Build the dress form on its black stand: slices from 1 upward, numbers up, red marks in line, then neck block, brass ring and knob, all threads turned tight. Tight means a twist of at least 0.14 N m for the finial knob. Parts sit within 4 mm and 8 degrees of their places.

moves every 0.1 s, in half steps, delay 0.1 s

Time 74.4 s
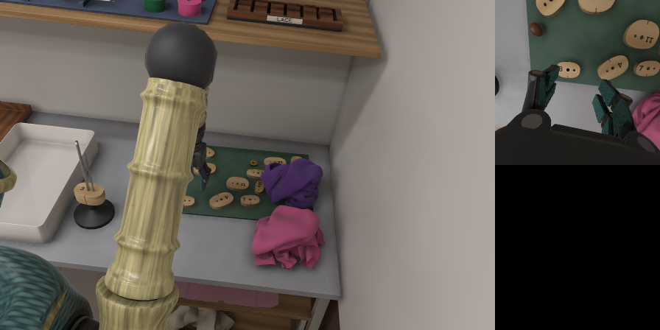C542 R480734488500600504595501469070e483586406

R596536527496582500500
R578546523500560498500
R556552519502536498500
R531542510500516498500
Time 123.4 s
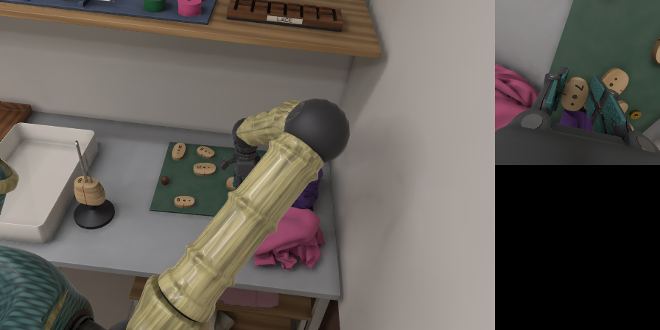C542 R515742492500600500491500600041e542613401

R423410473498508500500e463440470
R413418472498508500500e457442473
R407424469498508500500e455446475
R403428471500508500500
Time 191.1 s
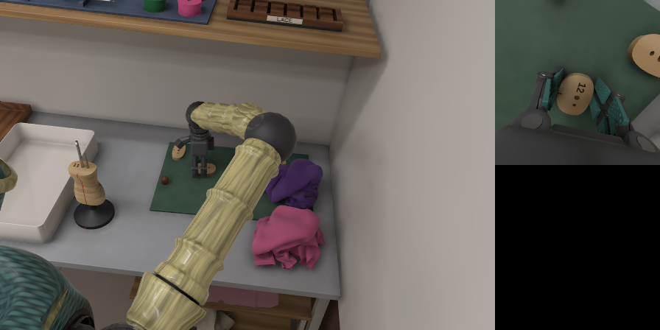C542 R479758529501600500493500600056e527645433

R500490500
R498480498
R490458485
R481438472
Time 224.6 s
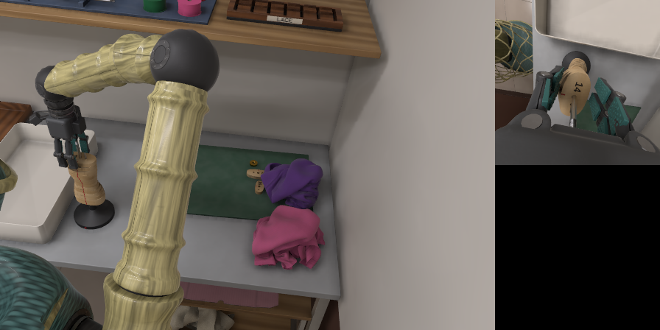C542 R397703474501600500518500598057e484591412

R541490493
R567486492
R595486497500502500500
R614492503500506500500e590500466
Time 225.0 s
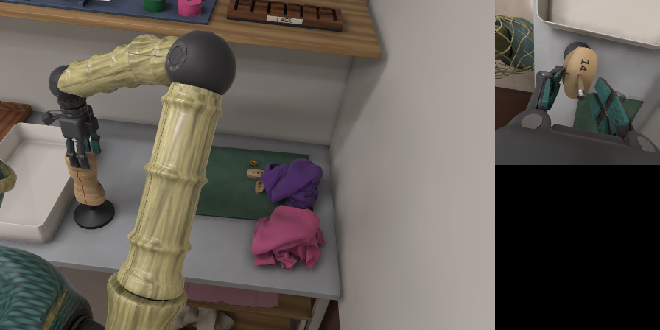C542 R408701473500600500519500598057e491590408

R623502512500520500500
R625512520500538500500
R622518528498564500500
R617524534498582498500e521490474
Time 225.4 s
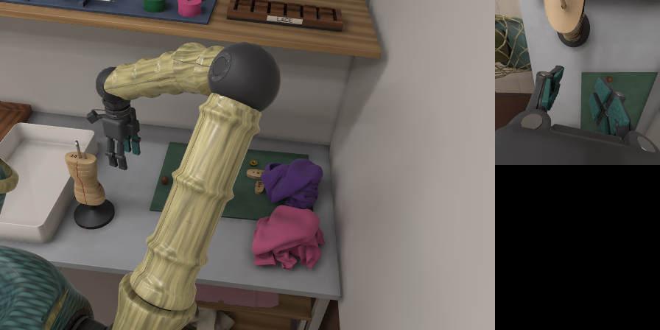C542 R435702476499600500540500592057e508589400

R616530539500590498500e508490483
R616534543500594498500e497492490
R612536545500594498500
R611538547500596498500
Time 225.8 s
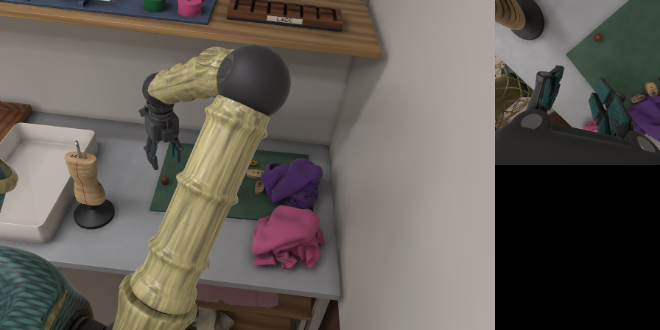C542 R461709484499600500589501545057e512588396

R609540551500594498500
R607544552500594498500e480512530
R606548554500594498500e479520540
R604550556500594498500e477526546
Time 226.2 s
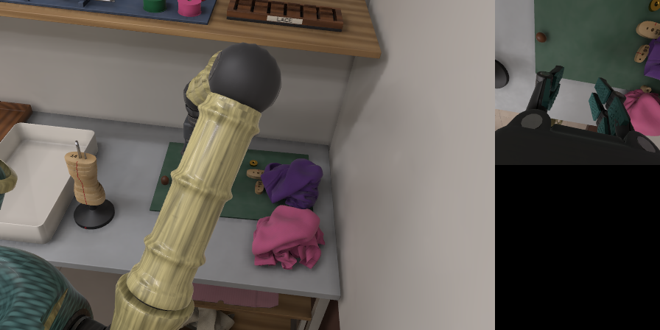C542 R485718495499600499597501475057e509589400

R600550558500594498500e476534552
R598550560502594498500e478542556
R596554561502594498500e479550562
R593558563500592498500e482560568
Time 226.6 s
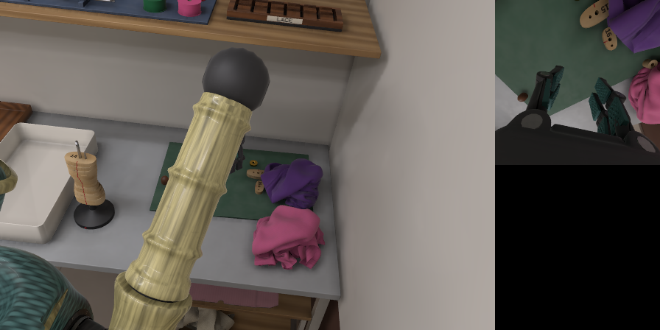C542 R508729507499600500557500418057e505597411

R589560567500586498500e486570569
R583562566500576498500e492576566
R564556558502554498500e500572556
R545546547502532498500e503562543
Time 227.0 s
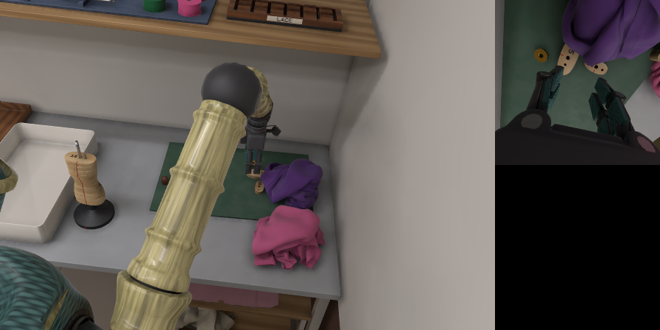C542 R527742521499600499499499400057e504612425

R524530533e503542527
R510516519502502498500e503522512
Re500508504
hold
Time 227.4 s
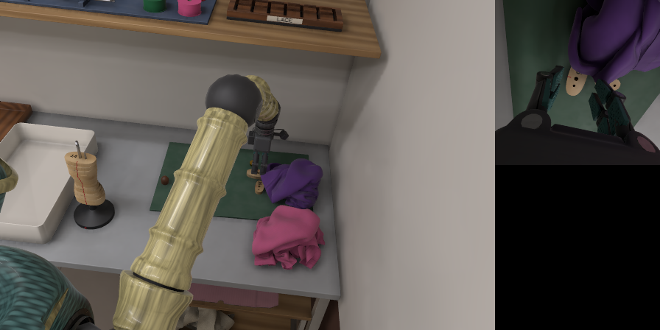C542 R532748527499600500490499400057e505622432

hold
hold
R500504502500500498489
R500508504
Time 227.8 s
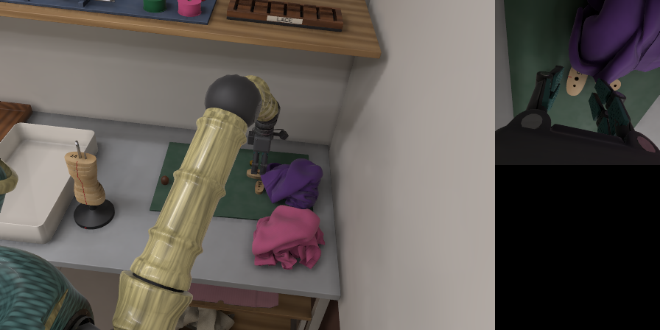C542 R532748527500600500490500400057e505622432

R500518504500502500500
R500530502
R500536500
R500532500
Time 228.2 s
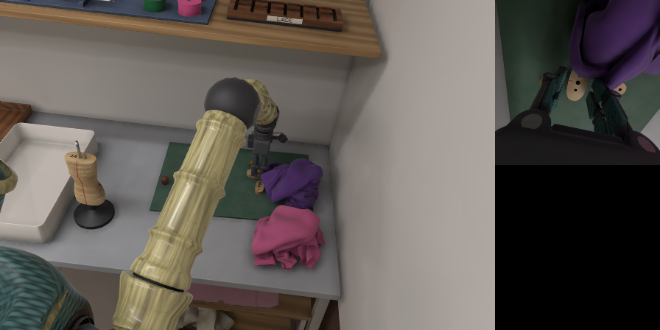C542 R532753528500600500489500401046e505625434

R498520500
R498510500
R498504500
hold
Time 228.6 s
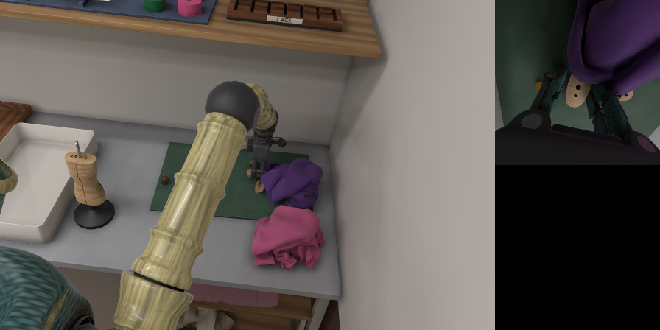C542 R532757528500600500489500401046e505628435

hold
hold
R500498500500500500482
hold
hold
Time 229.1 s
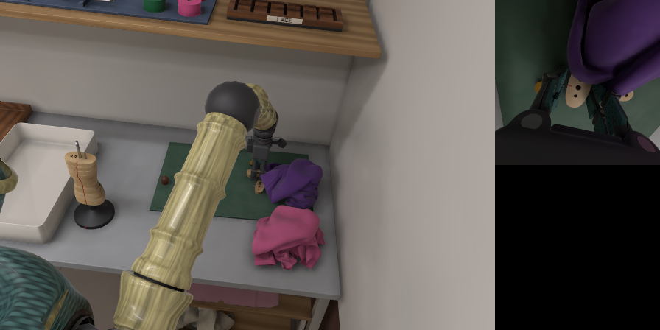C542 R532758528500600500489500401040e505628435

hold
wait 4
R498496498
R498490496
R491474489
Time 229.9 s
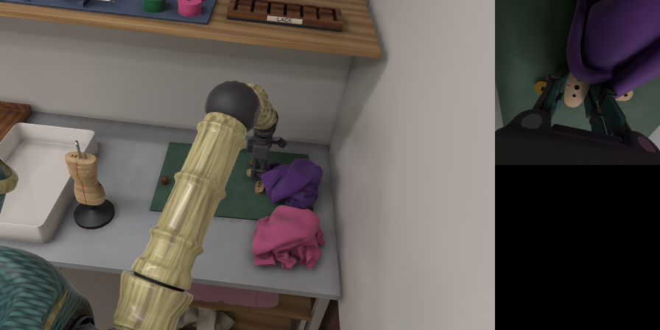C542 R532757528500600500489500401037e505628435

R478458477
R460444461500492500500
R442434445498480500500e483420454
R429434435498462500500e486416444
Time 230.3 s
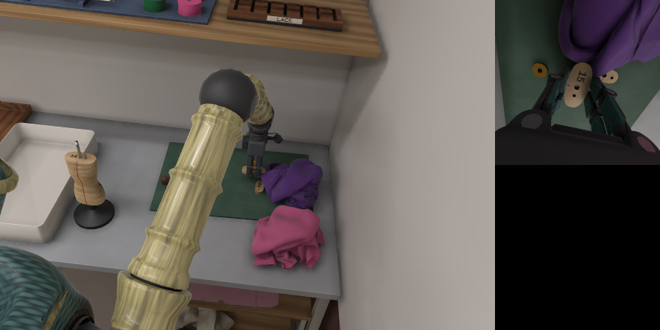C542 R526748521500600501494501400037e502619430

R421438431498440500500e495420437
R416444428498424500500
R414446428498414502500
R411448429498412502500
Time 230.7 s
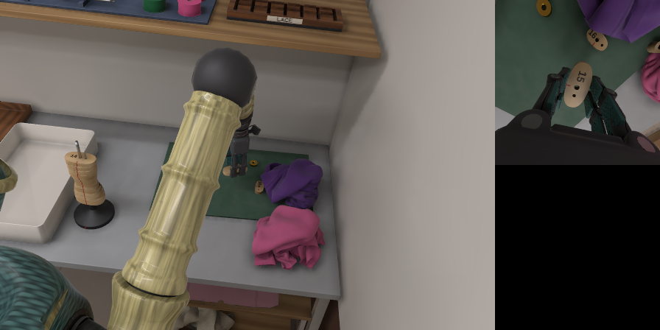C542 R508735506501600501540500408037e500600417

R411448429498410500500e524452434
R409450431498410500500
R407450435498410502500
R407450435496410502500
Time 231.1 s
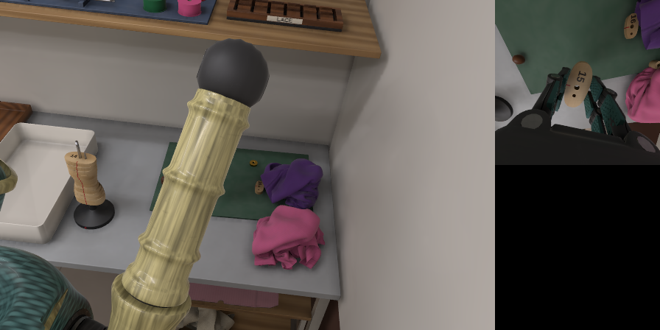C542 R489724491501600501589500455037e504589402

R406450439498410500500e531482457
R402450442498410500500e533488461
R402448444498410502500
R401446450498412502500
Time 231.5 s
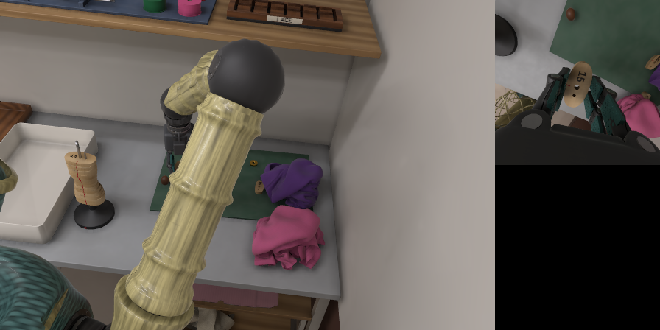C542 R468713478501600500598499521037e509584391

R400444456498410502500
R400442462498410502500e522510501
R399438470498412502500e517514512
R399434482500418500500e504514521
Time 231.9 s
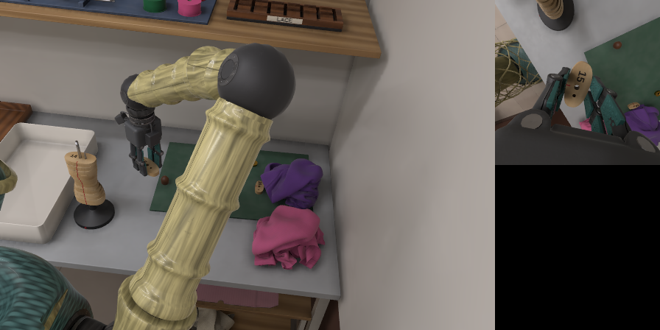C542 R446700469501600500563500578037e513584388

R402432497500430502500
R414436510498448502500
R435446521498470502500
R457460521500486502500
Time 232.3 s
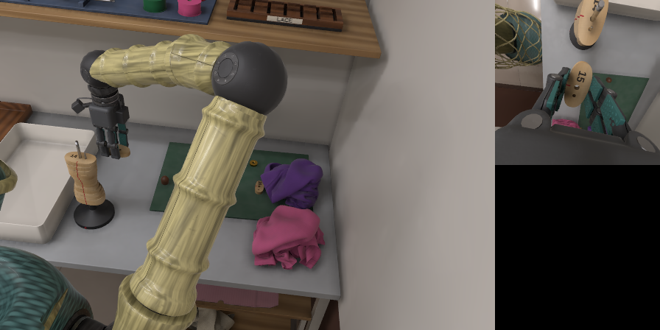C542 R426686469501600500521500598037e510585393

R476476515
R489488509
hold
R498500500
